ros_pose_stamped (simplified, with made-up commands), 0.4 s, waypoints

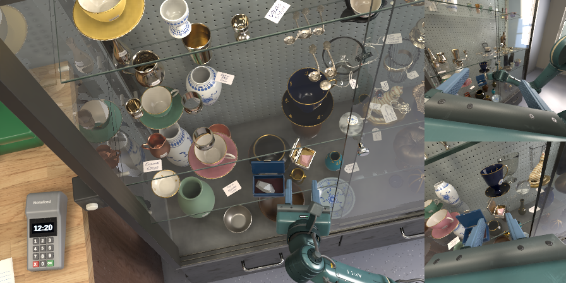R 492 -360 83, 50 -76 -41, -85 -52 -6, 45. L 397 44 309, 10 -99 -7, -96 -8 -28, 110. Camera 277 2 1389, 32 -24 -92, -81 -57 -13
right_pose: {position: {x: 0.4919, y: -0.3602, z: 0.0834}, orientation: {x: 0.724, y: -0.426, z: 0.487, w: 0.242}}
right_gripper: {position: 0.0451}
left_pose: {position: {x: 0.3975, y: 0.0445, z: 0.3088}, orientation: {x: 0.467, y: -0.563, z: 0.566, w: 0.381}}
left_gripper: {position: 0.1100}

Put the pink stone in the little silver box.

right_pose: {position: {x: 0.4804, y: -0.3279, z: 0.1002}, orientation: {x: 0.743, y: -0.373, z: 0.498, w: 0.244}}
left_pose: {position: {x: 0.3976, y: 0.0444, z: 0.3088}, orientation: {x: 0.467, y: -0.563, z: 0.566, w: 0.381}}
